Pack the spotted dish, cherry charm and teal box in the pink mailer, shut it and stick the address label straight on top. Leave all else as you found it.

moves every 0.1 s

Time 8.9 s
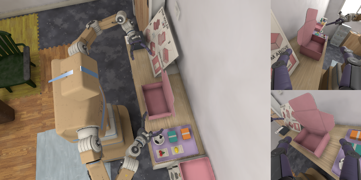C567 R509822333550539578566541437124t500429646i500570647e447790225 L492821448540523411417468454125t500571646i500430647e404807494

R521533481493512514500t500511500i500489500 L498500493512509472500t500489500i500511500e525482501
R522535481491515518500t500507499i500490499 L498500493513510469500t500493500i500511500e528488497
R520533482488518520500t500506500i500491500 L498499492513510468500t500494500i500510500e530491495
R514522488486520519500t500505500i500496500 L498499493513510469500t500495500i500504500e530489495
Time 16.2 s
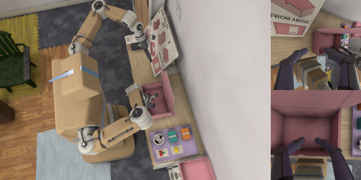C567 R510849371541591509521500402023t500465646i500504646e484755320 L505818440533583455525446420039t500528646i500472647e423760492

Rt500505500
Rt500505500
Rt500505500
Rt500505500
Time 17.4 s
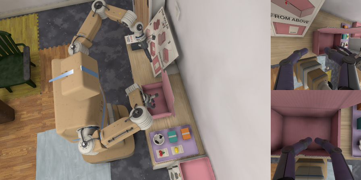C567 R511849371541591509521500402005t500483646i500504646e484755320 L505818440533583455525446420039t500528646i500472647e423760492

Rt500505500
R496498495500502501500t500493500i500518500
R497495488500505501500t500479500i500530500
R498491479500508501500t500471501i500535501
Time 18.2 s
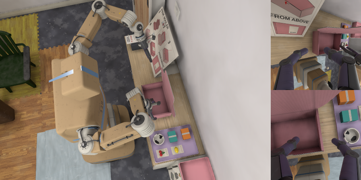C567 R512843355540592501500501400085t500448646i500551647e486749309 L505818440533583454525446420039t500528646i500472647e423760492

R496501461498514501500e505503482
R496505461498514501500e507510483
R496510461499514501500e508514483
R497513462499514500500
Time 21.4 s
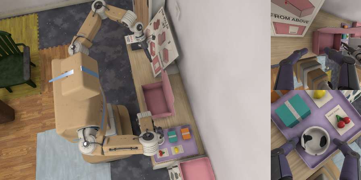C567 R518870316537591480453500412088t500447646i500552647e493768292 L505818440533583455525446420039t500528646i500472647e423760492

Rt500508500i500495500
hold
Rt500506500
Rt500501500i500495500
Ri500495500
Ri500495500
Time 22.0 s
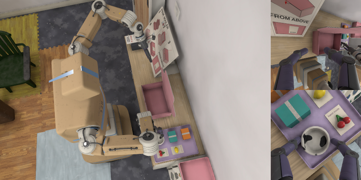C567 R518870316537591480453500412075t500454646i500545647e493768292 L505818440533583455525446420039t500528646i500472647e423760492

Rt500502500i500495500
Rt500503500i500495500
Rt500503500i500495500
Rt500504500i500495500
Rt500501500i500497500
Rt500506499i500491499
Rt500510499i500484498
Rt500512498i500483497
R496499499t500513499i500481497
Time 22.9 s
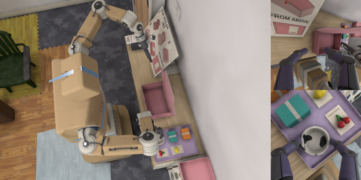C567 R518870316537591480453500412064t500458646i500539647e493768292 L505818440533583455525446420039t500528646i500472647e423760492

R496492499
R495482500500500500500
R493470504500496500500e497482500
R490462511500492500500e495475501
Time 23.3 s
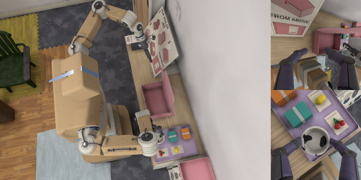C567 R517860318538591482457500410064t500458646i500539647e492762291 L505818440533583455525446420039t500528646i500472647e423760492

R486459518500487500500e493474504
R484462524499484501500
R486470533499483501500
R489480540500483501500
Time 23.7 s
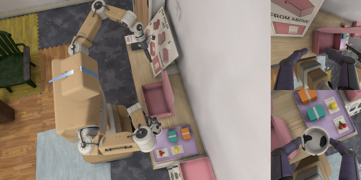C567 R512846329541591491479500402064t500458646i500539647e488749294 L504818440533583454524446420039t500528646i500472647e423760492

R492491546500484500500
R495499548500485500500
R496505549500486500500
R497507550501486500500
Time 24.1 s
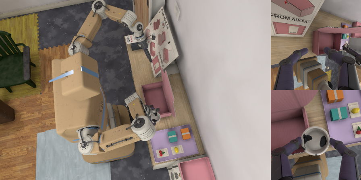C567 R511845347542591498498499400064t500458646i500539647e486749306 L505818440533583455525446420039t500528646i500472647e423760492

R497508550501486500500
R497508547501487500500
R497506538501489500500
R496504527501492500500
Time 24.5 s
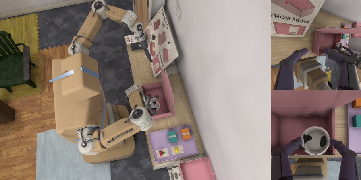C567 R511848369541591507518499402064t500458646i500539647e484753318 L505818440533583455525446420039t500528646i500472647e423760492

R496502514501496500500
hold
R496501498500500500500
hold
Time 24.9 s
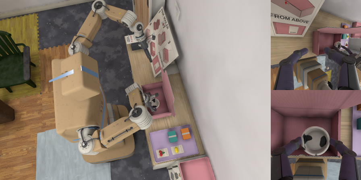C567 R511848371541591509521500402064t500458646i500539647e483754320 L505818440533583455525446420039t500528646i500472647e423760492

R496503498500500500500
R496510498
R496520498e504521506
R496532498
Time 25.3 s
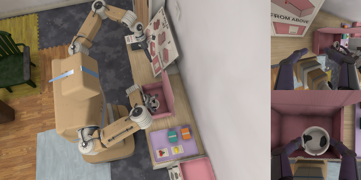C567 R511854371541591509521500402064t500458646i500539647e484756321 L505818440533583455525446420039t500528646i500472647e423760492

R496539498
R496538497e507541503
R496530497e507539499
R496520497
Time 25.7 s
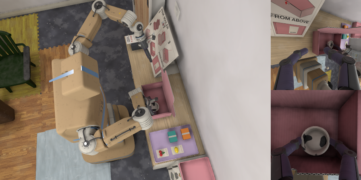C567 R511868371541591509521500402064t500458646i500539647e485768323 L505818440533583455525446420039t500528646i500472647e423760492

R495513498
R495506498
R496502498
hold
hold
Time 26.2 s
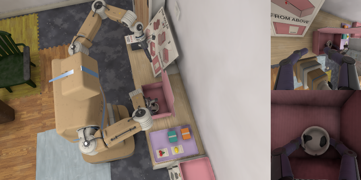C567 R511870371541591509521500402064t500458646i500539647e486771323 L505818440533583455525446420039t500528646i500472647e423760492

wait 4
L494501495
hold
R496500497
hold
Rt500506500i500490499
Rt500499500i500499500
Rt500498500i500502500
Rt500496500i500504500
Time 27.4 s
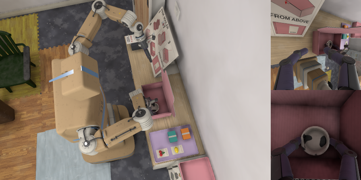C567 R511870371541591509521500402067t500456646i500540647e486771323 L505818440533583455525446420039t500528646i500472647e423760492

Rt500492500i500510500
Rt500492500i500510500
Rt500496500i500507500
Ri500502500
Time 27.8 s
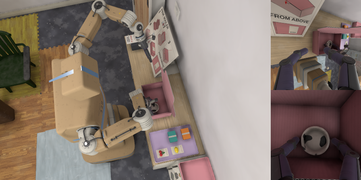C567 R511870371541591509521500402084t500448646i500549647e486771323 L505818440533583455525446420039t500528646i500472647e423760492

R496496498t500501500
R495488498t500501500
R493476497
R490465497
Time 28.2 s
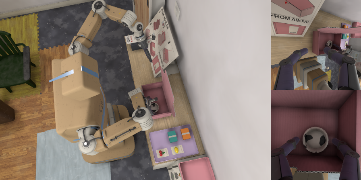C567 R510864371542591509521500402083t500449646i500549647e486767322 L505818440533583455525446420039t500528646i500472647e423760492

R489458492500500502500
R489458483500500504500
R494465469502500506500
R500479455504499507500
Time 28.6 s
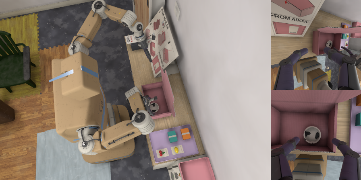C567 R508847365538592511522503402083t500450646i500549647e487754311 L504818440533583454524446420039t500528646i500472647e423760492

R505492447505498507500
R505501444505497505500
R503508444504498502500
R500513445504499499500
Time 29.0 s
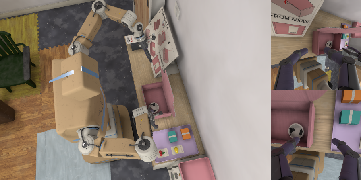C567 R512846342531593520525512404083t500450646i500549647e489755280 L505818440533583455525446420039t500528646i500472647e423760492

R498516446503500498500e489522444
R497518447501501497500
R497517448499502495500
R497515447497503494500
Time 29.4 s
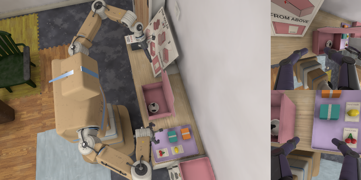C567 R513853320536591522525514404083t500450646i500549647e482762256 L505818440533583454524446420039t500528646i500472647e423760492

R499512445495503493500
R501507446494503493500e478519470
R502502453494503493500e482516478
R503499462494503494500
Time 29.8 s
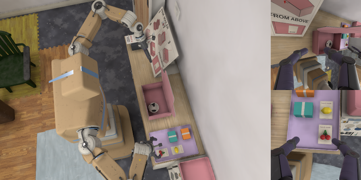C567 R516856298546588515522505403083t500450646i500549647e469769238 L504818439533583454524446419039t500528646i500472647e423760492

R502498476495502496500
R500499489
R499500497499501500500
hold
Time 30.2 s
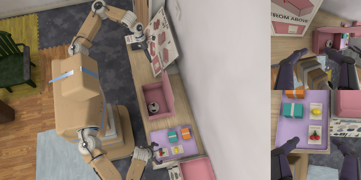C567 R517856292549587511521500402083t500450646i500549647e466771234 L504818439533583455524446419039t500528646i500472647e423760492

hold
R498504500t500511500i500489500
R499509500
R500514500t500510500i500489500
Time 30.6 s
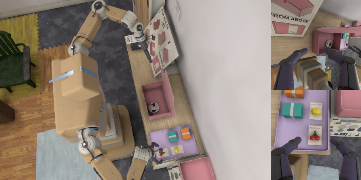C567 R518857292549587510520500402069t500457646i500543647e466771235 L504818439533583455524446419039t500528646i500472647e423760492

R500516501t500505500i500495500
R500518500t500503500i500496500
R500518500t500501499i500497499
R500517500t500505499i500491499
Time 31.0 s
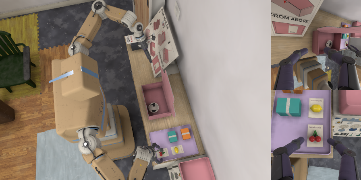C567 R519864293549587510520500402058t500462646i500537647e468775236 L504818439533583455524446419039t500528646i500472647e423760492

R500514500t500503499i500496499
R499512500t500507500i500491499
R499510499t500499501i500503501
R498508499i500504501
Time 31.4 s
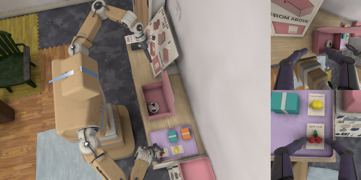C567 R520869293549587510520500402046t500467646i500530646e469777237 L504818439533583455524446419039t500528646i500472647e423760492

R499506499e513507511
Ri500503500e512507510
hold
hold
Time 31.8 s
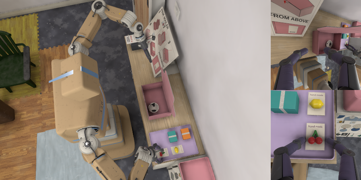C567 R520870293549587510520500402053t500464646i500534647e469779237 L504818439533583455524446419039t500528646i500472647e423760492

Rt500506500i500495500
hold
hold
Rt500506499i500495500
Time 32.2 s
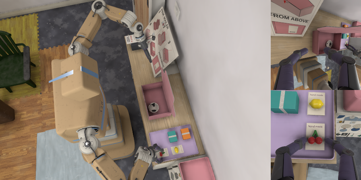C567 R520870293549587510520500402045t500469647i500531647e469779237 L504818439533583455524446419039t500528646i500472647e423760492

Rt500506499i500495500
Rt500506500i500495500
Rt500505500i500495500
Rt500499500i500495500
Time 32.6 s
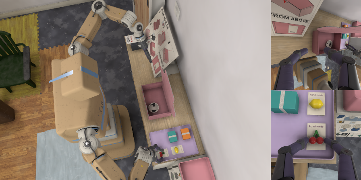C567 R520870293549587510520500402037t500474646i500527647e469779237 L504818439533583455524446419039t500528646i500472647e423760492

Rt500499500i500495500
Rt500502500i500499500
Rt500507499i500495499
Rt500509498i500493498
R498500500t500507498i500492498 L496500498
R497492499t500507498i500490498
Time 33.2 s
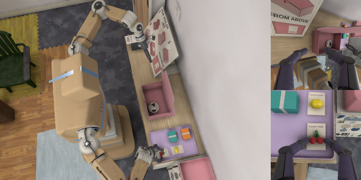C567 R520870293549587510521500402035t500476646i500528647e469779237 L504818439533583455524446419039t500528646i500472647e423760492

R497482501t500505499i500492498
R494470510500498500500t500504499i500493498
R490463522499495500500 L495501498
R486462533499493500500
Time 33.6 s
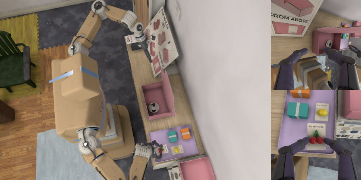C567 R518857299549586513525500403035t500476646i500528647e470774238 L504818439533583455524446419039t500528646i500472647e423760492

R484465540499492501500i500492498
R485470547499492501500t500505499e537473547
R487476551499493501500i500491498e537475556
R491484555499493501500e533482558
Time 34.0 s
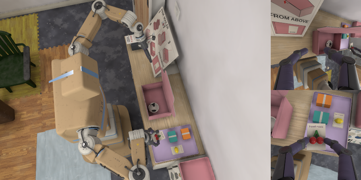C567 R513845318547587518536500407035t500476646i500528647e481762254 L505818440533583455524446419039t500528646i500472647e423760492

R494493556499494501500t500503499i500493498
R497499558500495500500
R498503556500495500500
R500504556500495500500t500504499
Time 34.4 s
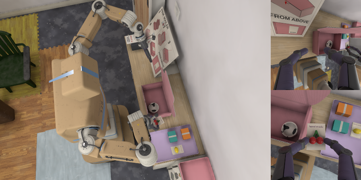C567 R513845342545587521543500410035t500475646i500527647e490758279 L505818440533583455525446420039t500528646i500472647e423760492

R500505557500495500500
R500505555501495500500
R500504555501495500500t500506498i500492498
R500504553500495500500i500491498
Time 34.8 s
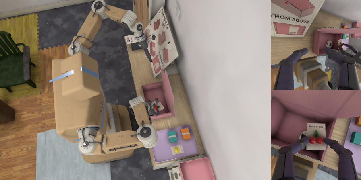C567 R514847366543587524549500413035t500476646i500527647e491761299 L505818440533583455525446420039t500528646i500472647e423760492

R500505555500495500500t500507498
R501505554501495500500i500490498
R501504552501495500500t500506499
R500503541501496499500
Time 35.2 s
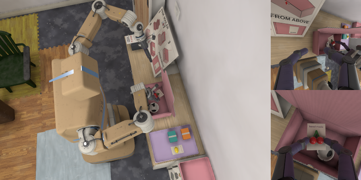C567 R514849389541587527555500417035t500476646i500528647e487764318 L505818440533583455525446420039t500528646i500472647e423760492

R499503528501497499500
R499502513
R498501502
Rt500505499i500491498
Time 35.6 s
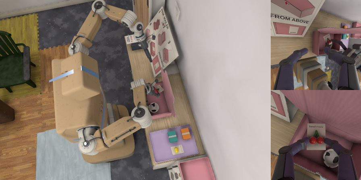C567 R515849395541587528557500418035t500476646i500528647e485766324 L505818440533583455525446420039t500528646i500472647e423760492

R496501497t500503499i500493498
R496503498
R496510498
R496520497
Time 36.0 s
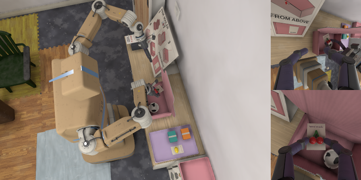C567 R515851395541587529557500418035t500475646i500527647e485767324 L505818440533583455525446420039t500528646i500472647e423760492

R496532496
R497540497
R497538497
R496530497
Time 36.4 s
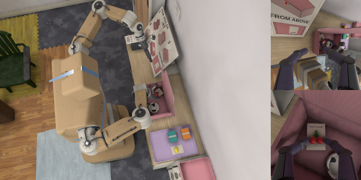C567 R515866395541587528557500418035t500475646i500527647e485777326 L505818440533583455525446420039t500528646i500472647e423760492

R496520496t500505499
R496513496t500504499
R496506497
hold
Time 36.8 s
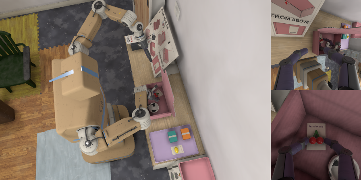C567 R515871395541587529557500418035t500475646i500528647e484781326 L505818440533583455525446420039t500528646i500472647e423760492

hold
Rt500503499i500495499
Rt500501500i500498500 L494501495
Rt500499500i500501500
Rt500497500i500503500
R496502497t500494500i500506500
Rt500491500i500507500
Ri500507500
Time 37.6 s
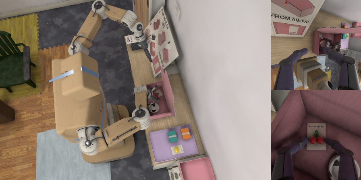C567 R515871395541587529557500418044t500470646i500531647e484781326 L505818440533583455525446420039t500528646i500472647e423760492

Ri500506500
R496500496i500505500
R496493496t500501500i500504500
R495483496t500503500i500497500
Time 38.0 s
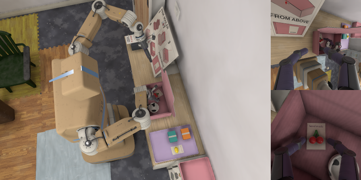C567 R515869395541587529557500418054t500466646i500537647e484780326 L505818440533583455525446420039t500528646i500472647e423760492

R491470495t500506499i500490499
R489461492t500501500i500496500
R492459484500501500500t500499500
R498462475501501500500
